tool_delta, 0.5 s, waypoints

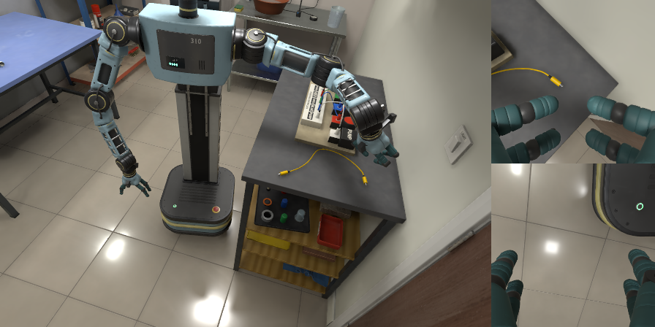R -463 1163 878, 0 100 0, 100 0 -4, 112, tips 19 -66 131, 19 66 131, -19 66 131, -19 -66 131. L 471 569 622, 55 82 19, 50 -14 -85, 24, tips 19 20 109, 19 -20 109, -19 -20 109, -19 20 109. Base. Camera 1612, 7 72 69, 100 -9 0

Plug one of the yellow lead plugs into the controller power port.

R500500500t500500500i500500500m500500500r500500500 L531461588529463443501t500500500i500500500m500499500r500500500 B500500500
